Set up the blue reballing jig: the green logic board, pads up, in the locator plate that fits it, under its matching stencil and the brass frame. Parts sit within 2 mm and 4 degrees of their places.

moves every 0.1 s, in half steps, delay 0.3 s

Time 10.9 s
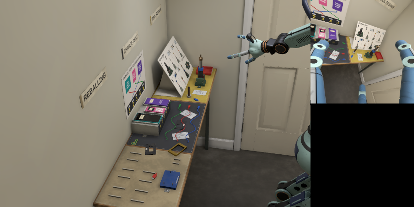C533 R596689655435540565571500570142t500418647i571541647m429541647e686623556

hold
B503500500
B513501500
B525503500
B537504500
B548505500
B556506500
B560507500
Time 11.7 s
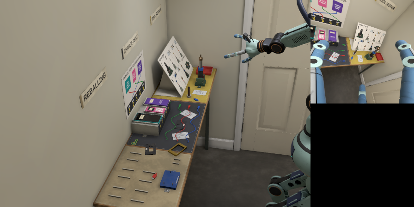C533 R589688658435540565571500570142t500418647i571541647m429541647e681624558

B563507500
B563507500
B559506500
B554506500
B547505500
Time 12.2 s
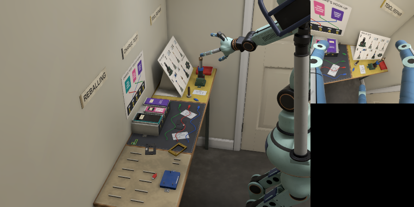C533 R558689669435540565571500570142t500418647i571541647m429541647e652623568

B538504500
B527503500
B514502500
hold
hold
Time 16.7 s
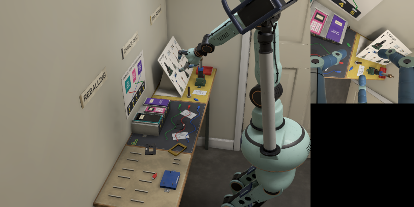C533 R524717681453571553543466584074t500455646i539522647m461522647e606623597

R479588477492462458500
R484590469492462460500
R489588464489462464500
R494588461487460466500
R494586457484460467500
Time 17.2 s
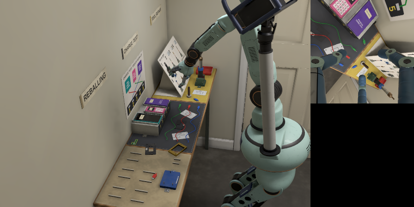C533 R517739677468588536499461592074t500455646i539522647m461522647e590628610

R497586453484460471500
R499588451483460475500
R501588452481462477500
R503584454483466479500
R503574464486474486500
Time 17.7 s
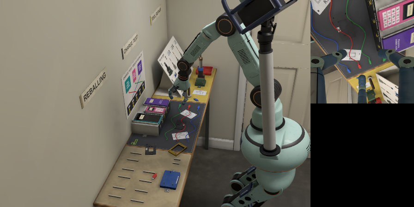C533 R516764664487598516455480587074t500455646i539522647m461522647e574637620

R502562474489484492500
R502542486494492497500
R501526494498496500500
R500514498
hold
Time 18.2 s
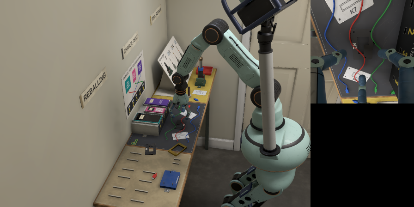C533 R517784654499600501434498575074t500455646i539522647m461522647e560649626

R500500500500500500500
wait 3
R500498502
R497496504
hold
R500500500
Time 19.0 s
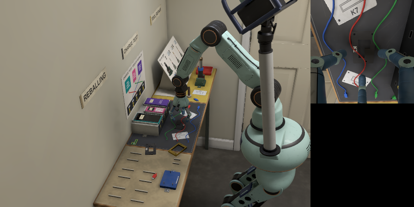C533 R517787654499600501433499574074t500455646i539522647m461522647e558651627

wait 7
R498506498
R497514495
R497518495
R499520496
R498524498498498500500
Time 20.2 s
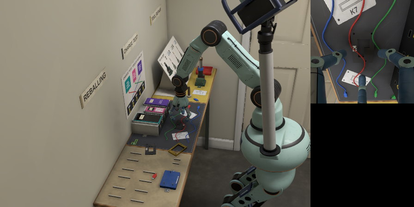C533 R517787654499600501433499574074t500455646i539522647m461522647e558651628

R500526500
R500520500500500500500
R500514500
R500506500
hold
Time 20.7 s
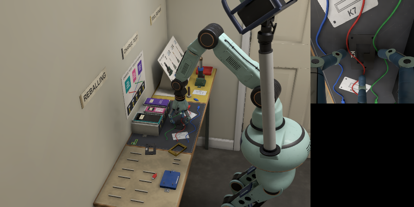C533 R516793653499600500432499573074t500455646i539522647m461522647e554655629

hold
Rt500512500i490494500m510494500
hold
Rt500512500i490494500m510494500
Rt500512500i489494500m511494500
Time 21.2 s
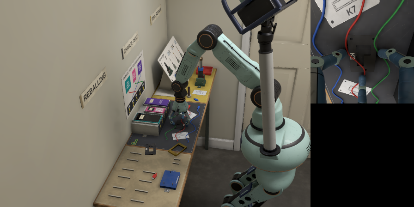C533 R516795653499600501432499573074t500456646i539522646m461522646e554656630

Ri489494500m500500499
Rt500501499i498498499m501499499
Rt500504498i494495497m505497498
Rt500505498i493495497m506496499
hold
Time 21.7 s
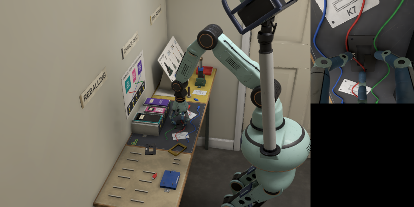C533 R516794653499600500432499573053t500468648i532520648m471517647e554656629

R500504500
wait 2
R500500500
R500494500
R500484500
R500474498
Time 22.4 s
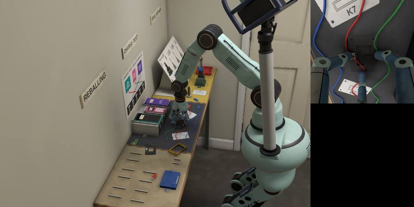C533 R516794653499600501432499573053t500468647i532519647m471516646e554656629

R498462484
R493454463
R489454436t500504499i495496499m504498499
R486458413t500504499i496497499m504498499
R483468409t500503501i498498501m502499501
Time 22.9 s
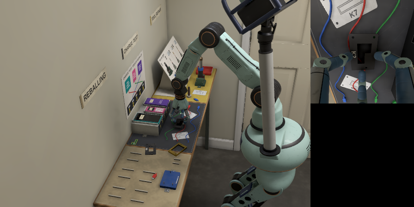C533 R516789651499600500432499573045t500471646i528517646m475514646e556652627

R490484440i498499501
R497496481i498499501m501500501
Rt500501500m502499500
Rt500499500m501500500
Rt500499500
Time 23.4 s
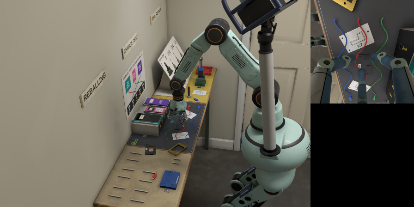C533 R513779632499600501432499573034t500476646i523513646m478512646e560645615

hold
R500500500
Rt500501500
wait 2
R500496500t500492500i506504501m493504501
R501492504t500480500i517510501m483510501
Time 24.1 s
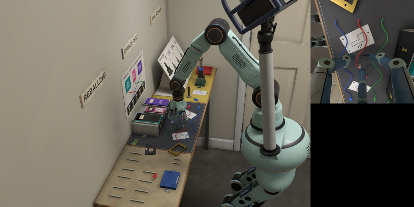C533 R513779632499600500432499573032t500476647i521512646m480512646e560645615

R503490510t500480500i517510500m482510500
R501492518
R503496525500502500500
R504502531t500499500i502501500m498501500
R505508533
R505510533502502500500
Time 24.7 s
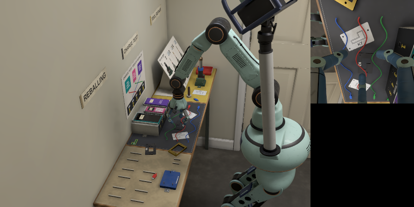C533 R513777634499600500432499573070t500456647i537522647m463521647e561644616

R504512531
R504514529500502500500
R504516529
R504518527
R504520525502502502500
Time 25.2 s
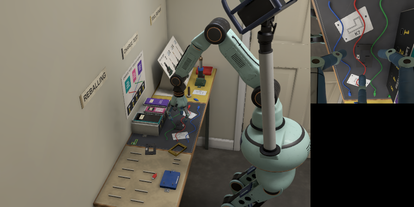C533 R514779643499600501433499575074t500455647i539523647m461523647e560646620

R503522523
R504522517500502500500
R502518512
R501512506
R500508502
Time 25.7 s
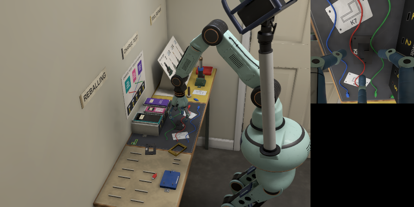C533 R515784650498600501435498576074t500455647i539523647m461523647e558649625

hold
hold
R500500500
hold
R500502500
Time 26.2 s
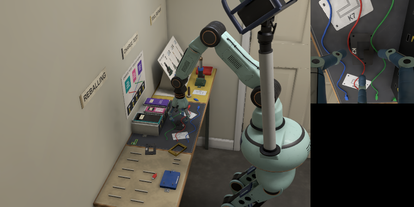C533 R516787652499600501435499576074t500455647i539523647m461523647e557652627

R500514500
R500524500
R500528500500500498500
R500524500
R500518500
R500514500
hold
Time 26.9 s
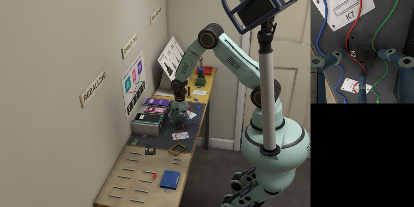C533 R516792652499600501435499576074t500455647i539523647m461523647e555655628

hold
Rt500506500i495497500m505497500
Rt500512500i490494500m510494500
Rt500512500m510494500
Rt500513500i489494500m511494500
Rt500498500i489494500m511494500
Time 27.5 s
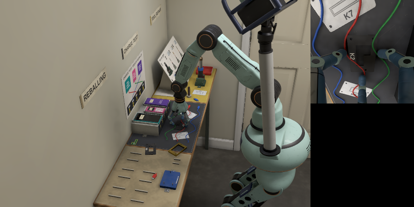C533 R515794652499600501435499576072t500456647i538522646m461522647e553656629

Rt500502499i498499499m502499499
Rt500504498i494496498m505497498
Rt500506498i494496497
Ri494496498
hold
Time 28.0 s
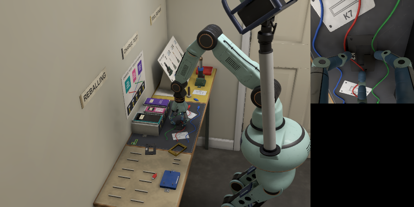C533 R515794652499600501435499576053t500466647i532518648m471516647e553656629

hold
R502500498
R502496498
R500490500
R500482500
R500476500
R500476500
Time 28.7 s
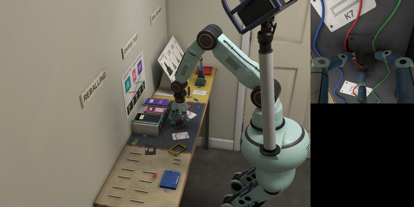C533 R516794652499600501435499576052t500468646i532519647m472516646e554656629

R500484500
hold
hold
hold
hold
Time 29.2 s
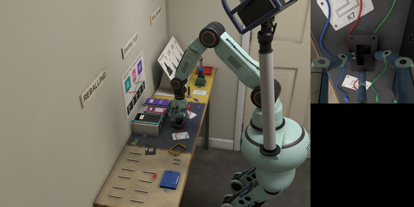C533 R516789652499600501435499576052t500468646i532519647m472516646e556653627

R499488494
R498474486
R495466465500498500500
R492462442
R487464419
R484468403
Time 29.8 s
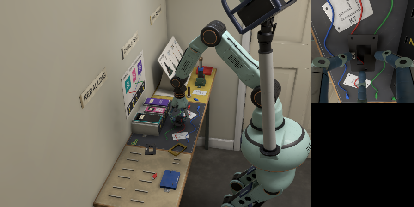C533 R515785649499600501435499576052t500468646i532519647m472516646e557651626

R485474395500498500500
R483478392
R483484392498498500500
R483488392498498500500
R481492392
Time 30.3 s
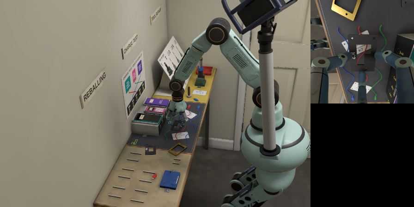C533 R511776625499600502434498575052t500468646i532519647m472516646e560643613

R481494390
R483496391498498500500
R483498392
R481500390
R481504390500498500500
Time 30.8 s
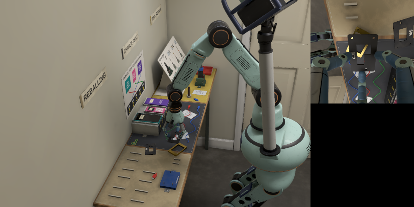C533 R506774595499600501433498574052t500468646i532519647m472516646e560642599

R482508388
R483512391498498502500
R483518396498498502500
R484524401
R487530419
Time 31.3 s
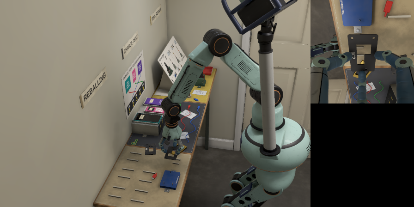C533 R502775564500600502432498573052t500468646i532519647m472516646e555645585

R490532440498498500500
R495528467
R498522486
R499512496
R500506500
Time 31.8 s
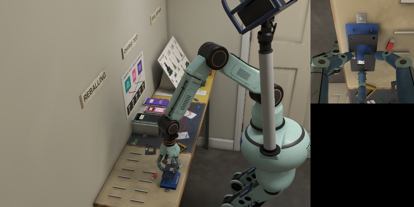C533 R498782542500600501431499572052t500468646i532519647m472516646e549654572

R500502502500500502500
hold
hold
R501506496502500498500
R501512492
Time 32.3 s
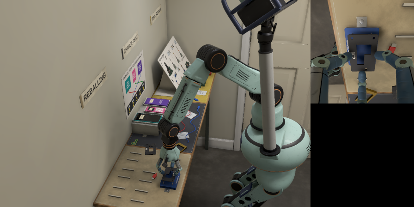C533 R498784541499600501431498572052t500468646i532519647m472516646e548656570

R501514494
R500512498
R500516500
R500518500498500502500
R500514500
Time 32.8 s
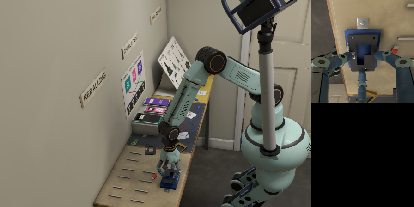C533 R498787540499600502431498572052t500468646i532519647m472516646e547658569

R500508500
R500506500
hold
R500500500
hold
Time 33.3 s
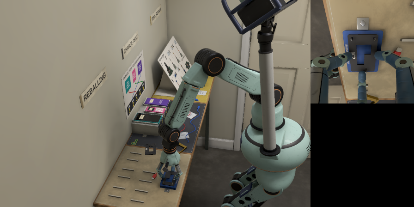C533 R498790540499600501431499572052t500468646i532520647m472516646e545660569

Rt500504499
Rt500501500i497497499m501500499
Rt500495501i501500500m495503500
Rt500490500i505502500m491505500
hold
Rt500494500
hold
Rm499501500
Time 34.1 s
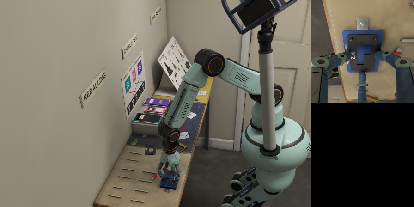C533 R498790540499600501431499572058t500463647i533520647m469518646e545660569

hold
hold
R500482500t500512500i490494500m510494500
R499466504498500500500
R494458515492496503500t500512500i490494500m510494500
R485456532486490510500t500513500i489494500m510494500
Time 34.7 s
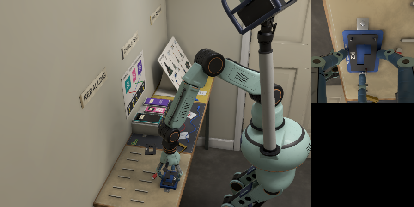C533 R498790540499600501431499572068t500458647i536521647m464521646e545660569

R472462557480484527500t500506500i495497500m505498500
R465472574478480541500t500510497i488493496m512493496
R459480585489478551500t500503500i496497500m504498500
R457486585500480555500m503498501
R458492581510482546500t500509496i489493494m511494495
